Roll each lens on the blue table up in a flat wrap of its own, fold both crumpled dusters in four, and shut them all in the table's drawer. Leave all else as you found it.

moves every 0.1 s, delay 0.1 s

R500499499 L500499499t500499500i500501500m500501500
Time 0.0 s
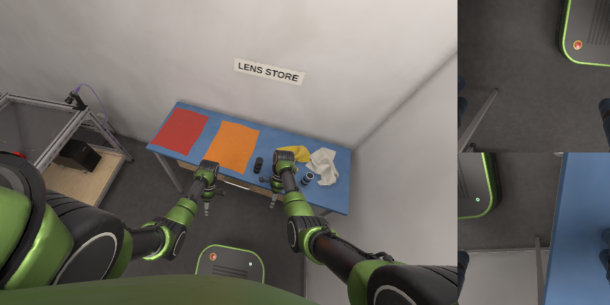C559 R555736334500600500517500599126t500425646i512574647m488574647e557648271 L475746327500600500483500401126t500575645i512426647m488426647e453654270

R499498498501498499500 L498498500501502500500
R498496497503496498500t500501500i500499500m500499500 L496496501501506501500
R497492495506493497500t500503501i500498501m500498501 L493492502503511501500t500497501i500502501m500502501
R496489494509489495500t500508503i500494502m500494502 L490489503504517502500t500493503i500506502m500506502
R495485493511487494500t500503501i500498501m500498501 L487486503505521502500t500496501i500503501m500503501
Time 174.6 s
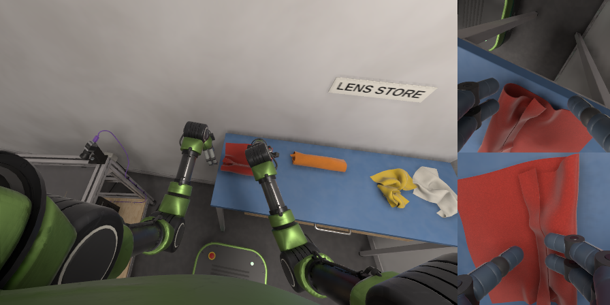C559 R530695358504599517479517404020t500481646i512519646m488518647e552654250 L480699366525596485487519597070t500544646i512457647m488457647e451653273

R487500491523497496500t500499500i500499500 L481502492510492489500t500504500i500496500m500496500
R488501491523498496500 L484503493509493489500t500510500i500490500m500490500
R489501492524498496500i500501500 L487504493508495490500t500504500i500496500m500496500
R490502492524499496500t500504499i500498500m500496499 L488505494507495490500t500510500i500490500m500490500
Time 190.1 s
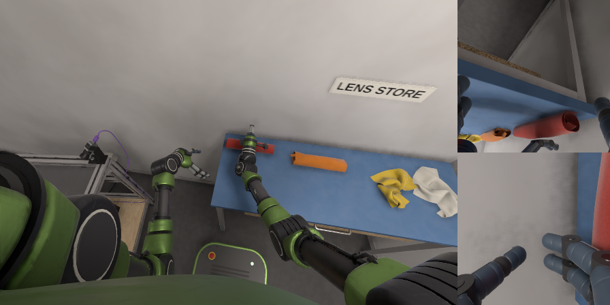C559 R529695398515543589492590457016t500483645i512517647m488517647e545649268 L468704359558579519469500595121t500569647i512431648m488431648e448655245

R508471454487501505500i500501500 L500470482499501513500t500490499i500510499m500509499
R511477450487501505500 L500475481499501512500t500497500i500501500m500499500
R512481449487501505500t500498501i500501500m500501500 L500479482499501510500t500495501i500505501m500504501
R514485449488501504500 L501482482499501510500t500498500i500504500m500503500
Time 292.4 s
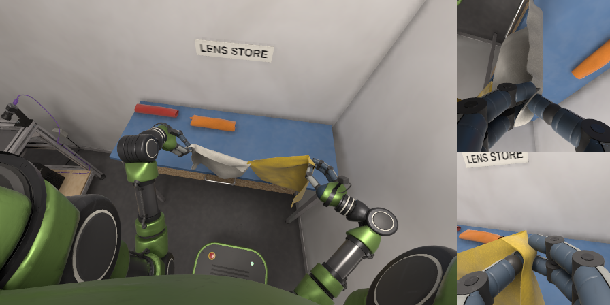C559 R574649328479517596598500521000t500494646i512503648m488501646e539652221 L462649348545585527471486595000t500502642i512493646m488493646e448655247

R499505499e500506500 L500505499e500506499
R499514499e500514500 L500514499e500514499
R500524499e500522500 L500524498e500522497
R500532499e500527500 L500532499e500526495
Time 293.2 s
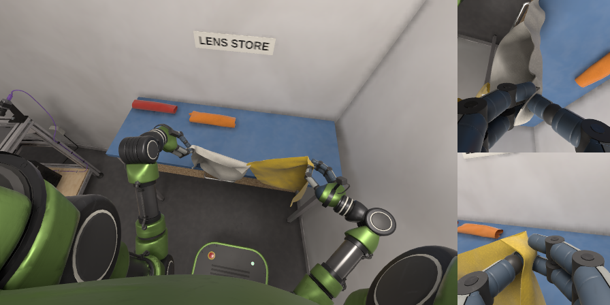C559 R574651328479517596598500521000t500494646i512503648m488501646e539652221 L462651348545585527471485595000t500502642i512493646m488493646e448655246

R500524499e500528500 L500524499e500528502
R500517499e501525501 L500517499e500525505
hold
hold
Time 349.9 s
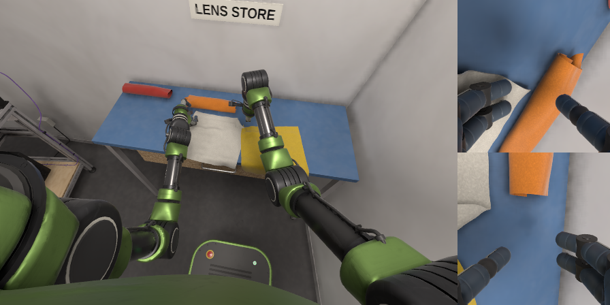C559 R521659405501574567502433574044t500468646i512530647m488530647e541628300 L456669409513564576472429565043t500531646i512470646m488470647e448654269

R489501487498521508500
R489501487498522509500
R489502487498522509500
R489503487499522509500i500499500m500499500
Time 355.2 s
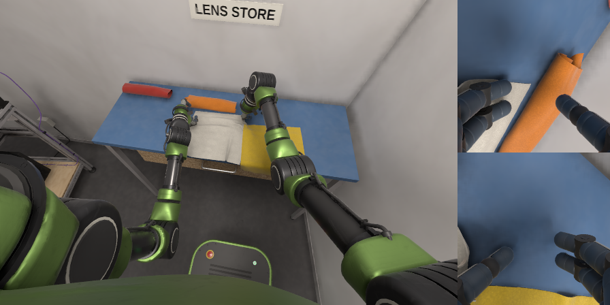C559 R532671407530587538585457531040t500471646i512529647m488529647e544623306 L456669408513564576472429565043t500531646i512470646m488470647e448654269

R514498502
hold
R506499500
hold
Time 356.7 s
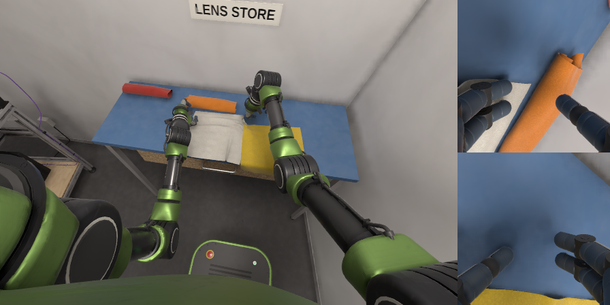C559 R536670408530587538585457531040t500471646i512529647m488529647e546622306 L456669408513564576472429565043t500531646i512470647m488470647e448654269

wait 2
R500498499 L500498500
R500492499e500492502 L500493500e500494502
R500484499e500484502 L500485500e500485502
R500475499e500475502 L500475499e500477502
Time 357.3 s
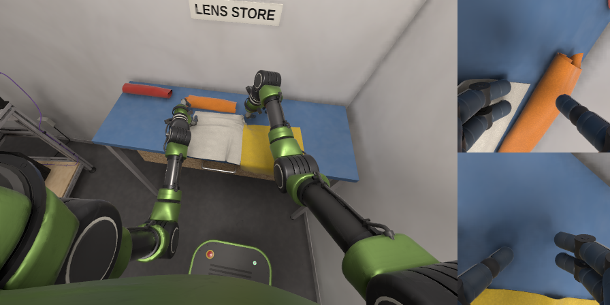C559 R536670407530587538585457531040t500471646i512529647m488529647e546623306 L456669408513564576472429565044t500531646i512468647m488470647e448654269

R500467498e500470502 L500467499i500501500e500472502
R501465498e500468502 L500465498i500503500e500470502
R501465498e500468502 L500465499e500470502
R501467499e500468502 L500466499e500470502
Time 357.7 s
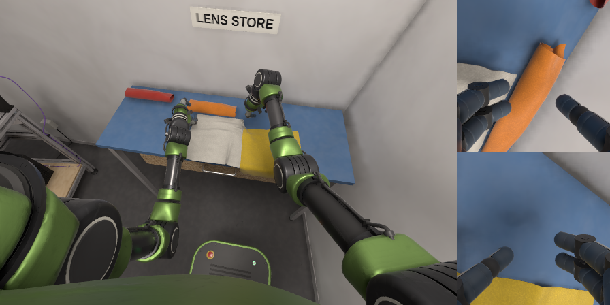C559 R536669407530587538585457531040t500471646i512529647m488529647e546623306 L456668408513564576472429565044t500531646i512468647m488470647e448655269

R501470499e500468502 L500469499e500470502
R500469499e500468502 L500469499e500470502
R500470499e500468502 L500470499e500470502
R500470498e500469502 L501470499e500470502
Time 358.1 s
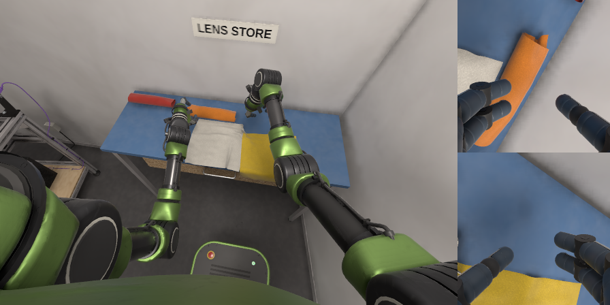C559 R536669407530587538585457531040t500471646i512529647m488529647e546623306 L456668408513564576472429565044t500531646i512470647m488470647e448655269

R500474498e500469501 L501474499e500470501
R501482498e500474501 L501481499e500476501
hold
R501496499
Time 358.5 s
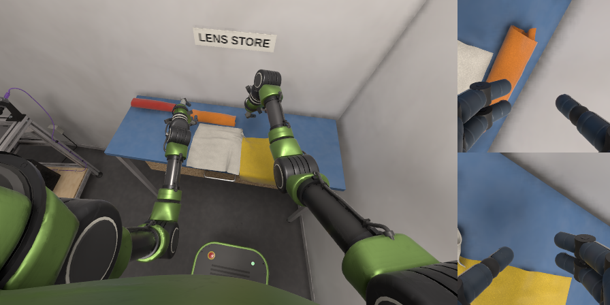C559 R536670407530587538585457531040t500471646i512529647m488529647e546623306 L456669409513564576472429565043t500531646i512470647m488470647e448655269

L500498499
hold
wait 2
B500499500
B499490500
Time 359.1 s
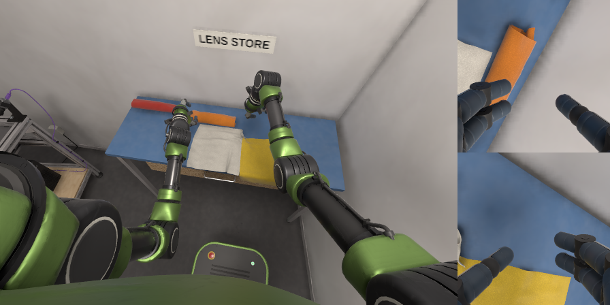C559 R536670407530587538585457531040t500471646i512529647m488529647e546622306 L456670408513564576472429565043t500531646i512470647m488470647e448654268

B498475500
B496460501
B495452500
B495453500
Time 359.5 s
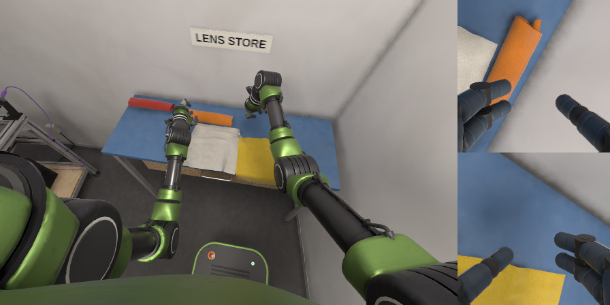C559 R538670407531587538585457531040t500471646i512529647m488529647e550623305 L458670408514564576471430565043t500531646i512470647m488470647e452654267

B497465500
B499483500
hold
hold
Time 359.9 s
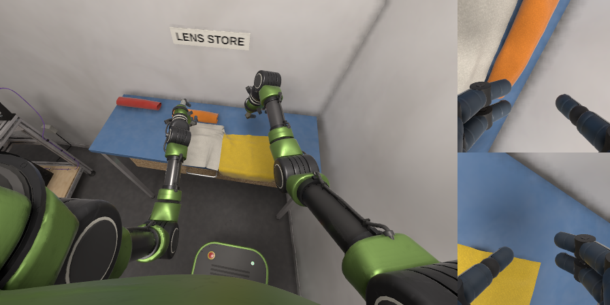C559 R534670408529588538585458531040t500471646i512529647m488529647e542622308 L454668409513564576472429564043t500531646i512470647m488470647e444654270

hold
hold
hold
hold
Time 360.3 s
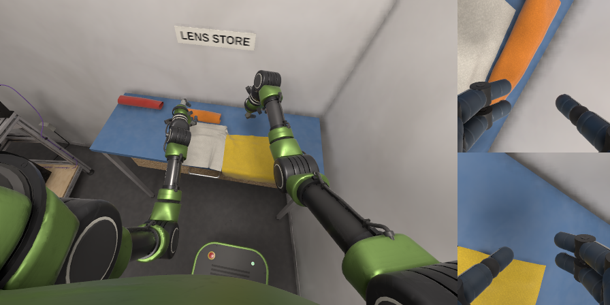C559 R537670407531587538585457531040t500471646i512529647m488529647e548622306 L457670408514564576471429565043t500531646i512470647m488470647e450654268

hold
hold
hold
hold
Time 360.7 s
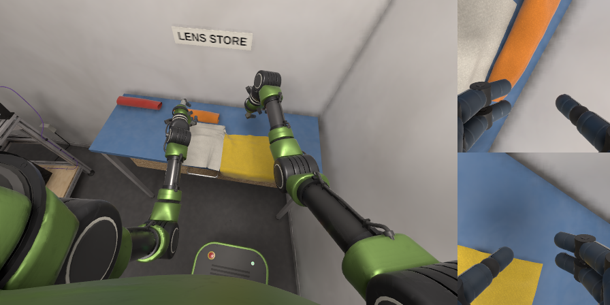C559 R536670407530588538585457531040t500471646i512529647m488529647e546622306 L456669409513564576472429565043t500531646i512470647m488470647e448654269

hold
hold
R504499495502498501500 L502499494499498497500m500499500
R506499492504495501500 L502499489499496493500t500501500i500499500
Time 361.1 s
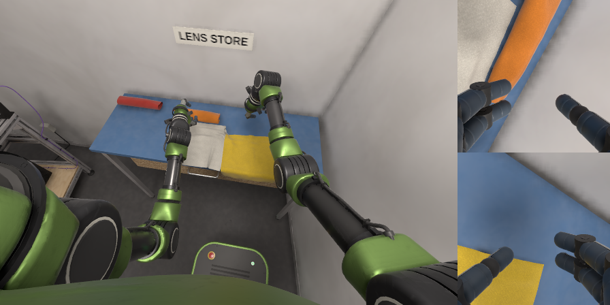C559 R536670407530587538585457531040t500471646i512529647m488529647e546622306 L456669408513564576472429565043t500531646i512470647m488470647e448654268

R509500486507490502500 L504499482498493488500
R512500481510487502500 L505499476497491484500t500502500m500498500
R515501477511485503500 L507500472496489481500
R516501476512484503500 L507500470496488479500i500499500
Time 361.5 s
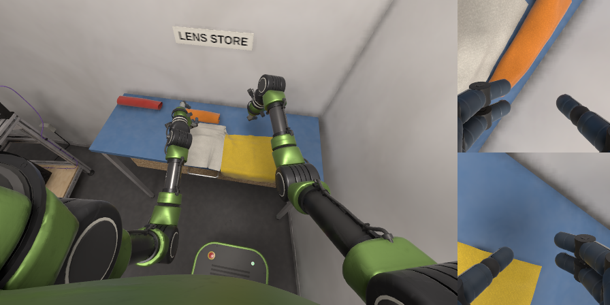C559 R538670404526586545583457535040t500471646i512529647m488529647e549629300 L457670404516564575461434564045t500532646i512469647m488469647e448655265

R515502475512484503500 L507500470496487479500
R514502474513484503500 L507501470496487479500t500501500i500498500m500499500
R513502474513484503500 L507501471496487479500
R513502473513484502500 L507502471496487479500t500502500i500498500m500498500
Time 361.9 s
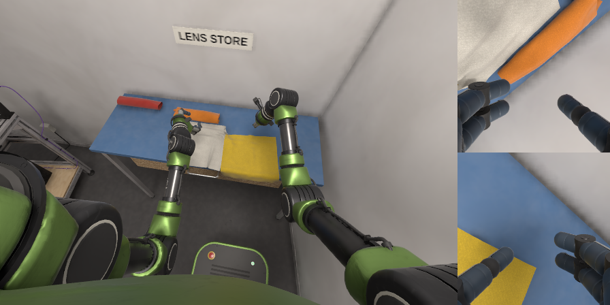C559 R542671398514579559578454543040t500471646i512529647m488529647e553639289 L459670396520563575440448560047t500533646i512468647m488468647e448655258

R512502472512485500500 L507501471496488478500
R512503472511487497500t500499500i500501500 L507502471496488478500t500503500i500498500m500497500
R511503471511489494500 L508502471497488478500m500498500
R510504471510491492500t500498500m500501500 L509503471497488478500t500503500i500497500m500497500
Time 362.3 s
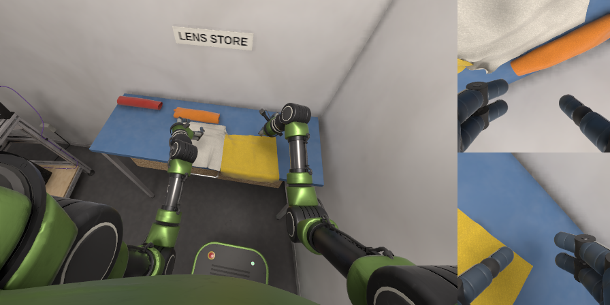C559 R546672390503571571571449549040t500471646i512529647m488529647e556646276 L461670387525561575422466553051t500535646i512466647m488466647e447655251

R509504470510492491500 L509504472497488479500i500498500m500498500
R508505469510492490500i500501500m500502500 L509504472497488479500t500502500i500497500m500498500
R508505468510493489500t500499500 L509505472497488479500m500498500
R508506467510493489500t500499500i500501500 L509505473497488478500t500502500i500497500m500497500
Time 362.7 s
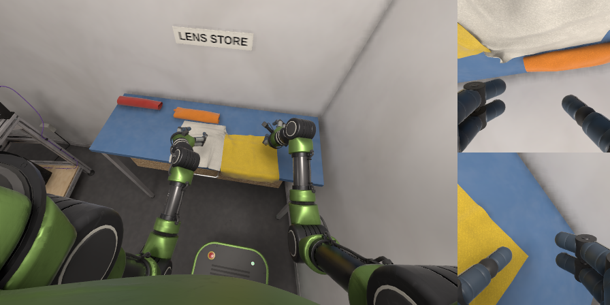C559 R549673382501563578561438549043t500469646i512529647m488529647e557651264 L464672379528557577410488543056t500537646i512464647m488464647e445655245

R507506467510493489500i500501500 L510506472497488478500i500498500m500498500
R507507466510493489500t500498500i500502500m500501500 L510506473497488478500t500503500i500498500m500497500
R506507466510493489500 L510506472497488478500i500498500m500498500
R506508465510493490500m500502500 L509507472497489478500t500503500i500497500m500497500
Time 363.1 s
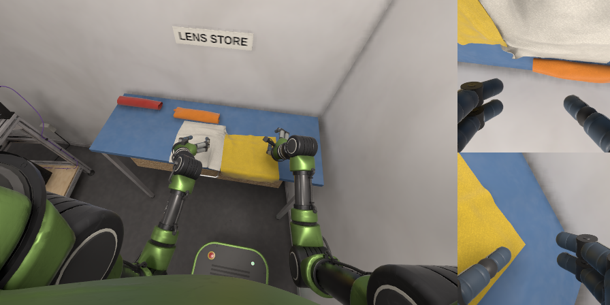C559 R551675372502554584549426546045t500468646i512531647m488531647e556654250 L467673371531553579405510530060t500539646i512462647m488462647e443654239

R506508465510493490500 L509508472497489478500i500498500m500498500
R506508465510493490500t500499500i500501500 L509509471497490478500t500502500i500497500m500498500
R506509464509495490500 L509510471497491478500i500498500m500498500
R506510463508496491500t500498500i500502500m500501500 L509511470497492477500t500503500i500497500m500497500
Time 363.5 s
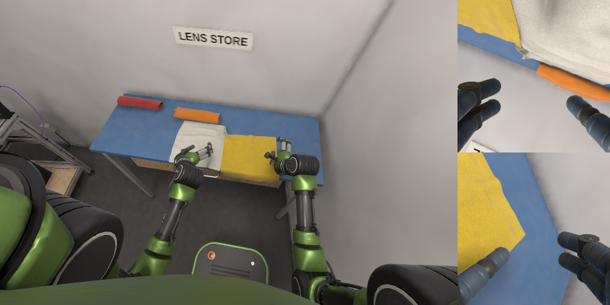C559 R553677362500544590537417541047t500467646i512532647m488532647e556655235 L470676362533548581408534518065t500542646i512459647m488459647e439652233

R505511462507497492500t500499500 L508513469497493476500t500502500i500498500m500498500
R505512461507497492500t500499500m500502500 L508514468497493476500t500503500i500497500m500497500
R504513460507498492500t500499500 L508516467497493476500i500498500
R504514460507498492500i500501500 L509518467497493476500t500503500i500497500m500497500
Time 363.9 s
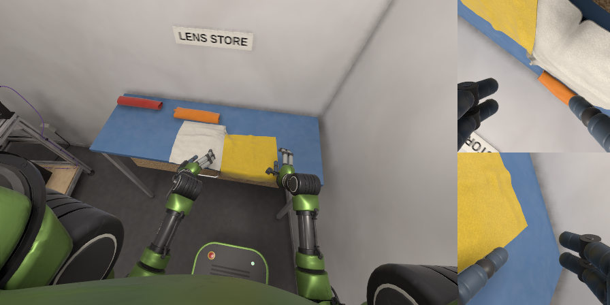C559 R554680351500537593528411536050t500466646i512533647m488533647e555654220 L473680353538541583418556509070t500544646i512457647m488457647e436649225

R503515461507498492500t500499500 L509520468497494476500i500498500
R503516461507497492500t500498500i500502500m500501500 L509522469498494476500t500503500i500497500m500497500
R503517462507497492500 L508523470498494476500i500498500m500498500
R503518463507497493500m500502500 L508524471497494476500t500502500i500497500m500497500
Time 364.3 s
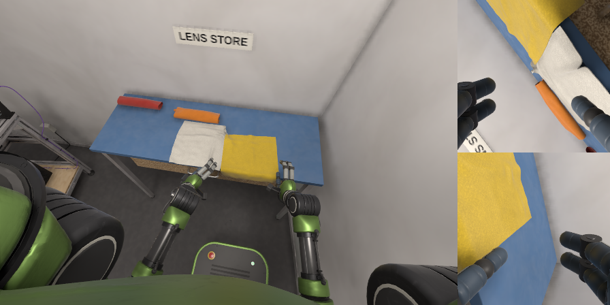C559 R556685339501530595519406530052t500465646i512534647m488534647e555650205 L476685344541534585434575502076t500547646i512454647m488454647e431646217

R503520464506498493500 L508525473497494476500t500502500i500498500m500498500
R502522466506498493500t500499500i500501500 L508527475497495476500t500503500i500497500m500497500
R502525468506498493500 L508530477497496476500
R501527470506499493500t500499500i500502500m500501500 L507533479497497475500t500503500i500497500m500497500
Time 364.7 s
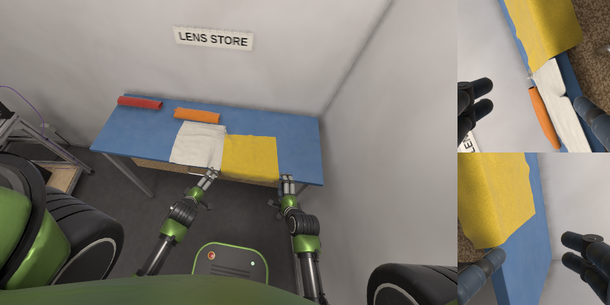C559 R556691328500524597511403523054t500464646i512535647m488536647e554645194 L478693336543525587456590496081t500550646i512451647m488451647e427642212

R501531472506499494500t500499500 L507537480498498475500
R501532474506499494500i500501500 L507539482498498476500i500498500m500498500
R501529478505499495500 L506534485498499480500
R501523484 L504526490499499484500
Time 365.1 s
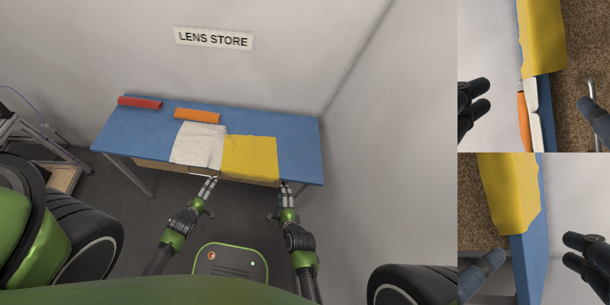C559 R557699320500517599504402517056t500463646i512537647m488536647e554641187 L481703329546516588481598492086t500552646i512449647m488449647e428641210

R500514490502500498500 L502516494
hold
hold
hold
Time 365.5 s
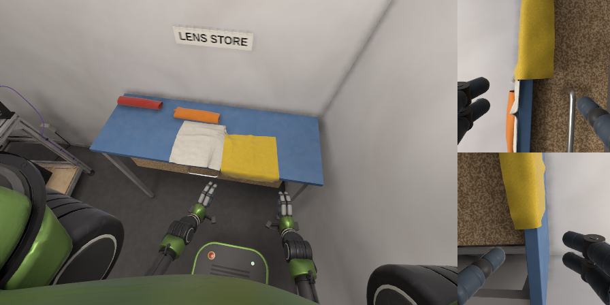C559 R557705315500514599500401514057t500462646i512537647m488536647e555640186 L481710327547510588495599492087t500552646i512448647m488448647e430642211

hold
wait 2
L500500501
R500501501
R500501502 L500500502
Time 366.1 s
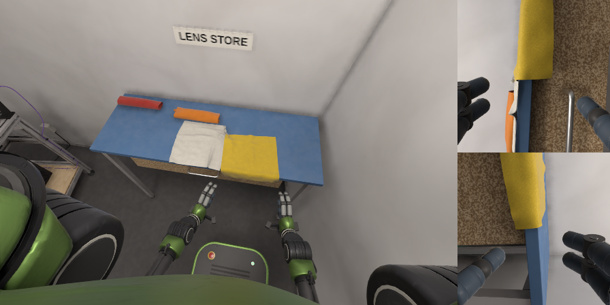C559 R557705315500514599500401514057t500462646i512537647m488536647e555640186 L482710327547510588495600491087t500552646i512448647m488448647e430642211

hold
hold
hold
hold
R500502504501500500500t500499500i500501500m500501500 L503501504
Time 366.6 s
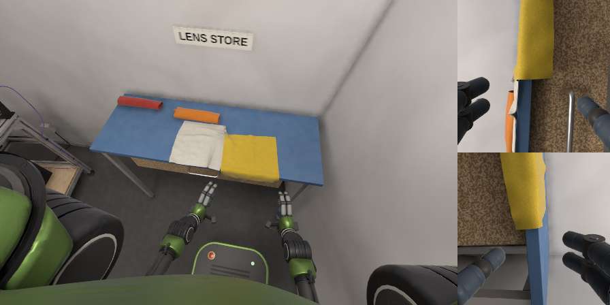C559 R557705316500514599500401514057t500462646i512537647m488536647e555641186 L482710327547510588495599491087t500552646i512448647m488448647e431642211

R499505509502500500500m500502500 L507502510501499499500
R498509517503500500500 L514503518502498499500t500497500i500503500m500503500
R497511524504500500500t500498500i500502500 L518504525502497498500t500499500i500501500m500501500
R497511530505500500500 L522504530503497498500t500497500i500503500m500503500
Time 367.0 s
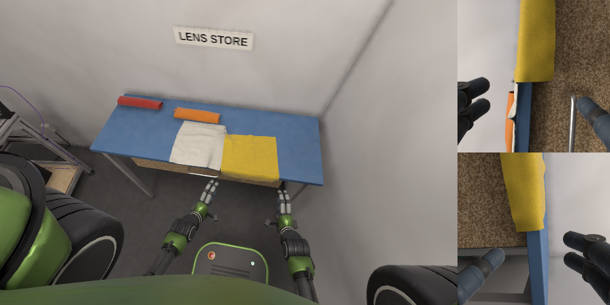C559 R557707319500512599500401512058t500462646i512537647m488538647e555642189 L484711330546509588496600493085t500551646i512449647m488449647e430644214

R497511533506500500500m500501500 L522503533503497498500t500500499i500501500m500501500
R498508535506500500500 L521503534503498499500
R498505536505500500500m500501500 L520502534503498499500t500499500
R498502537 L517502534t500499500i500501500m500501500
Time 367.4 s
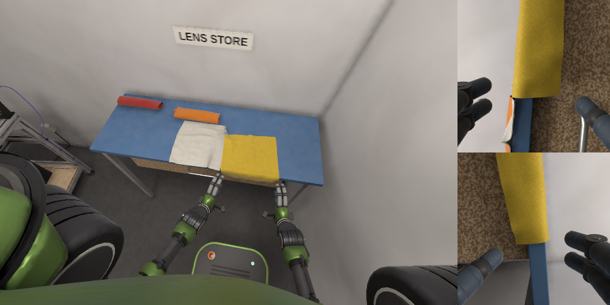C559 R556710329500505600500400505061t500460646i512539646m488538647e557647197 L490712340543505590498600496083t500551645i512451647m488451647e430648224

R499500537 L516501534t500498500
R499500532 L512501529t500499500
R500499525 L509500522i500501500m500501500
R500499515
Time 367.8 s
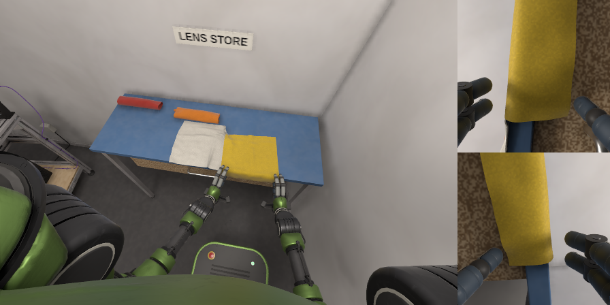C559 R555710339500503600500400503061t500460646i512539646m488539647e557650207 L495712350543503590498600497081t500549645i512451647m488451647e435652233

hold
hold
hold
L500500500
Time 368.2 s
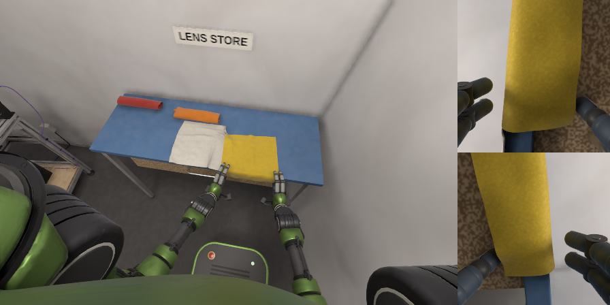C559 R555710342500504600500400504061t500460646i512539646m488539647e557651210 L496712352543503590498600497080t500549645i512452647m488452647e436652235

hold
hold
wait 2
R500500498
hold
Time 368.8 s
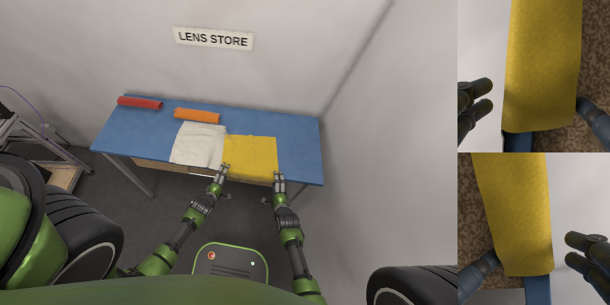C559 R555710342500504600500400504061t500460646i512539646m488539647e557651210 L496712352543503590498600497080t500549645i512452647m488452647e437652235

hold
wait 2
R499498500t500501500i500499500m500499500 L500498500t500497500i500502500m500502500
R499496500t500503500i500497500m500497500 L500496500t500493500i500505500m500505500
R500493500t500505500i500496500m500496500 L500494500t500498500i500501500m500501500
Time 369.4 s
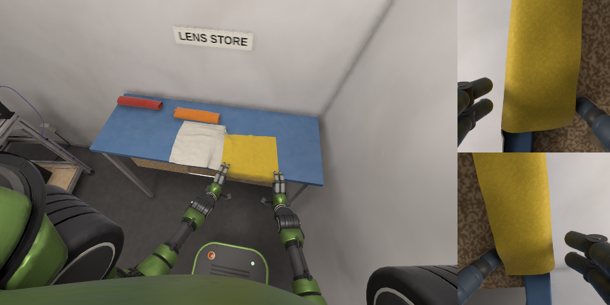C559 R555710342500504600500400504061t500460646i512539646m488538647e557651210 L496712352543503590498600497079t500548645i512452647m488452647e437652235

R500492500t500503500i500497500 L500492500t500493500i500505500m500505500
R500492499t500503500i500498500 L500491500t500496500i500503500m500503500
R500494497t500508498i500493499m500493499 L499491498t500495500i500505500m500505500
R499496495t500502500i500499500m500499500 L499493496i500505500m500505500
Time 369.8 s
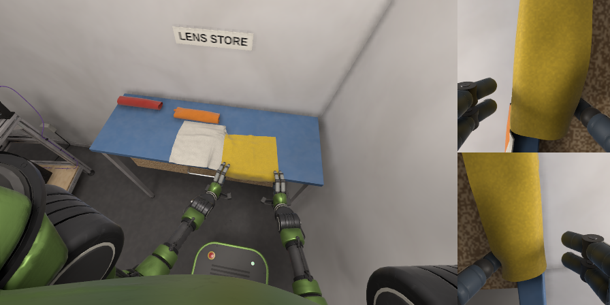C559 R555708342500504600500400504053t500465646i512535647m488535647e557651209 L496710353543504590498600497067t500541645i512457647m488457647e436652234

R499498493t500506499i500495499m500494499 L499495494t500497500i500505500m500505500
R498499491t500499501i500499501m500500501 L499497492i500505500m500505500
R498500490i500500501 L498498491t500495500i500503500m500503500
R498500490t500499501i500499501m500500501 L498498490t500497500i500503500m500503500
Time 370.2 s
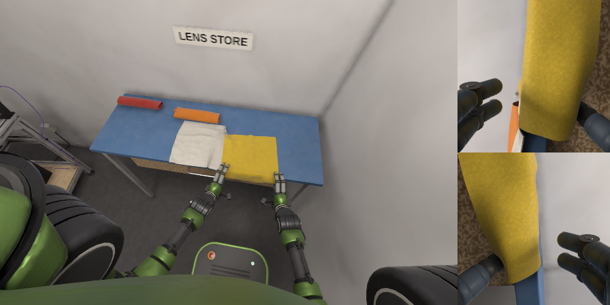C559 R555707341500504600500400504044t500469645i512531646m488530646e557651207 L496709351543504590498600497060t500539645i512462647m488462647e435652233

R499500492i500499500m500499500 L498497490t500496500i500503500m500503500
R499499493t500505499i500496499m500496499 L499497490t500491498i500508499m500508499
R499498494t500503500i500497500 L499497491t500499500i500501500m500501500
R499497494t500505499i500496499m500495499 L498498491t500495499i500504499m500504499
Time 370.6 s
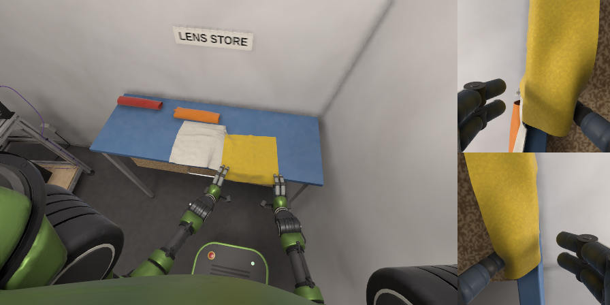C559 R555707338501504600500400504044t500469646i512530647m488530647e557650205 L495708349543503590498600497050t500533645i512466647m488466647e434651231

R499497495t500502500i500498500m500498500 L498498491t500500501i500503500m500503500
R499496495t500505499i500497499m500497499 L498498490t500496500
R499496496t500502500i500498500m500498500 L498497490t500498501
R499496496t500504500i500497500m500497500 L498497490t500498500
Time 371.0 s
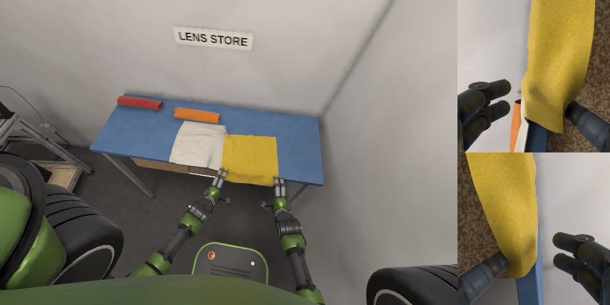C559 R554707336500504600500400504036t500473645i512527646m488526646e557649204 L495707346543503590498600497043t500530645i512470646m488470646e432650229

R499496496t500501501m500499501 L498496491t500493498i500506499m500506499
R499497496t500502500m500499500 L499496491t500497500i500504500m500504500
R499497496t500507498i500494499m500494499 L499495492t500497501i500504501m500504501
R500497497t500501500i500501500m500499500 L499495492t500499501i500503501m500503501
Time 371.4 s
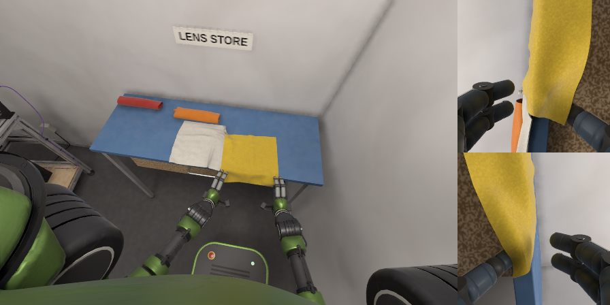C559 R554706335500504600500400504031t500476645i512524646m488524646e558649202 L494706343543504590498600497033t500525644i512474646m488474646e430649227

R500497497t500505499i500497500m500496500 L499494492t500497500i500504500m500504500
R500497498t500499501i500499501m500499501 L499495493i500502499m500502499
Rt500503500i500497500m500498500 L499496495t500492498i500506499m500506499
R500498499t500509497i500493498m500493498 Lt500498500i500502500m500502500
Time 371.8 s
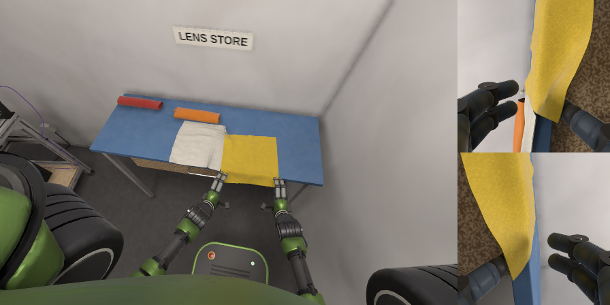C559 R554705334500504600500400504023t500481644i512522646m488521646e558648201 L494705341543504590498600497028t500523645i512477646m488477646e428648226

Rt500499500i500499500m500499500 Lt500493498i500506499m500506499
Rt500496501 L500499499t500503502i500499501m500499501
Rm500503501 Lt500504501
hold
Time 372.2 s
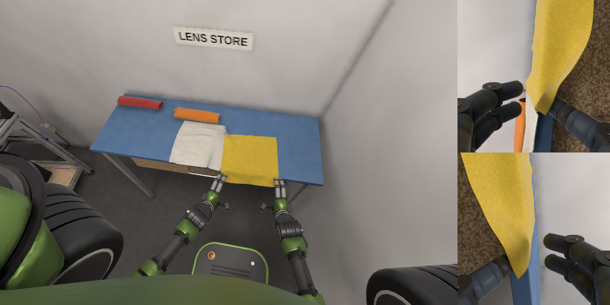C559 R554704334500504600500400504019t500482644i512519646m488518646e558648201 L494704340543503590498600497019t500517644i512481646m488481646e427648225

Lt500502500i500499500
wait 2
R500501500t500502500i500499500m500498500 L500501500t500498500i500502500m500502500
Rt500503499i500498499 Lt500497499i500503499m500503499
R500502500t500502500i500498500m500497500 L500502500t500497500i500503500m500504500
